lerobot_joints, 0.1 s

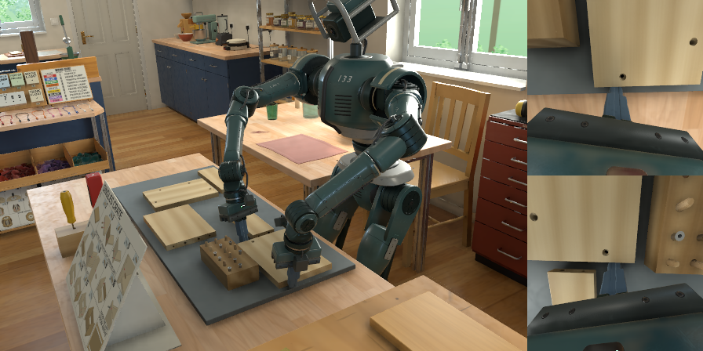R joints 87 -8 -126 53 -60 50 -54, 515 87 32, 0 23 -97, 97 25 6, 0. L joints 90 49 -125 70 -61 55 -98, 514 351 34, 0 -23 -97, -96 26 -6, 0. Torso joints 410. Base. Camera 1064 1236 737, -45 -82 -37, -87 50 -5
{"right_j1.pos": 86.8, "right_j2.pos": -7.8, "right_j3.pos": -125.6, "right_j4.pos": 53.0, "right_j5.pos": -60.0, "right_j6.pos": 49.6, "right_j7.pos": -53.7, "right_grip.pos": 0, "left_j1.pos": 89.8, "left_j2.pos": 49.4, "left_j3.pos": -124.6, "left_j4.pos": 69.9, "left_j5.pos": -60.7, "left_j6.pos": 54.9, "left_j7.pos": -97.5, "left_grip.pos": 0, "t1.pos": 409.6, "forward.pos": 0.0, "left.pos": 0.0, "turn_left.pos": 0.0}

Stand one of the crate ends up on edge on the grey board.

{"right_j1.pos": 87.6, "right_j2.pos": -8.1, "right_j3.pos": -124.5, "right_j4.pos": 54.0, "right_j5.pos": -59.5, "right_j6.pos": 49.0, "right_j7.pos": -53.3, "right_grip.pos": 0, "left_j1.pos": 90.9, "left_j2.pos": 49.6, "left_j3.pos": -124.1, "left_j4.pos": 71.9, "left_j5.pos": -60.1, "left_j6.pos": 55.3, "left_j7.pos": -96.7, "left_grip.pos": 0, "t1.pos": 409.6, "forward.pos": 0.0, "left.pos": 0.0, "turn_left.pos": 0.0}
